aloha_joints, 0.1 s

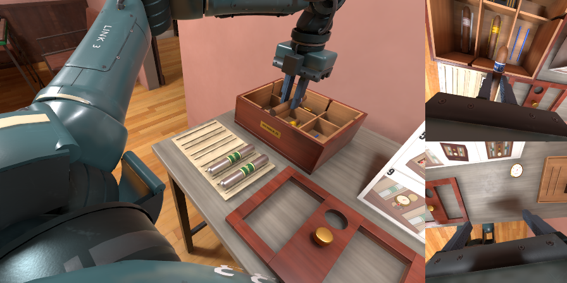R joints -5 121 35 124 -49 93 -133, 299 -280 233, 1 0 -100, 0 -100 0, 110. L joints 119 38 -112 83 -67 90 33, 515 223 156, -1 0 -100, -13 -99 0, 19. Torso joints 266. Base. Head 45 42. Camera 88 59 401, 53 53 -67, 71 -71 0
[2.076, 0.662, -1.956, 1.450, -1.168, 1.572, 0.575, 0.17, -0.090, 2.115, 0.620, 2.166, -0.853, 1.622, -2.322, 1.00, 0.266, 0.000, 0.000, 0.000, 0.786, 0.733]

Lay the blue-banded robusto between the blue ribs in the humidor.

[2.018, 0.491, -1.929, 1.250, -1.154, 1.575, 0.552, 0.16, -0.090, 2.114, 0.619, 2.166, -0.853, 1.622, -2.323, 1.00, 0.266, 0.000, 0.000, 0.000, 0.785, 0.732]
